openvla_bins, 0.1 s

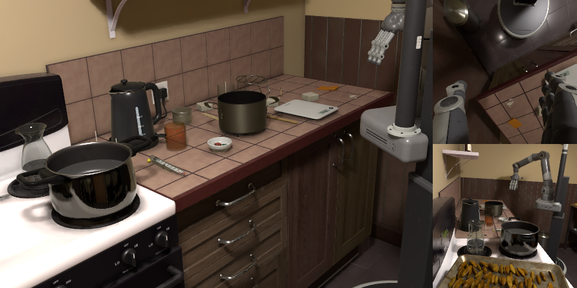R 705 -346 1976, 4 93 37, -96 14 -23, 152, tips 0 -92 176, 30 90 178, 0 90 178, -30 90 178. Base. Camera 1575, -5 -93 -37

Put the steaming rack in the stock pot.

127 128 128 128 128 128 255 128 128 128 128 128 128 128 128 128 128 128 128 129 128 129
